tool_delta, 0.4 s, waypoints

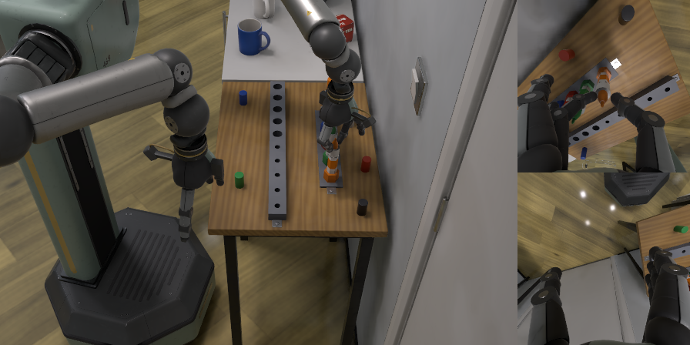R -127 895 764, 0 100 0, 25 0 97, 126, tips 0 -75 145, 23 74 147, 0 74 147, -23 74 147. L 179 1020 1066, 1 100 1, -69 2 -72, 20, tips 0 20 144, 23 -79 145, 0 -18 146, -23 -79 145. Base. Camera 1156, -1 73 69, 100 1 0

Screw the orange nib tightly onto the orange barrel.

R500500500500500500500 L500499500500498392503t500501500i500478485m500498500r500478486 B500500500
